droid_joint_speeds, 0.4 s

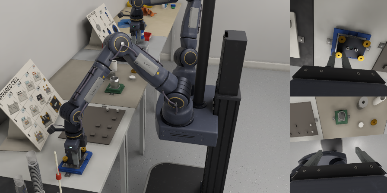R joints -26 -1 -1 105 -18 85 28, 329 -174 314, 0 0 -100, 0 -100 0, 110. L joints -1 46 -58 89 30 50 125, 425 488 48, 0 0 -100, 9 -100 0, 19. Torso joints 481. Base. Camera -25 1389 900, 17 -85 -50, -98 -20 1

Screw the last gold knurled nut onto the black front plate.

[0.00, 0.00, 0.00, 0.00, 0.00, 0.00, 0.00, 0.00, 0.27, -0.21, 0.49, -0.02, -0.52, -0.11, -1.72, 0.91, 0.000, 0.000, 0.000, 0.000]
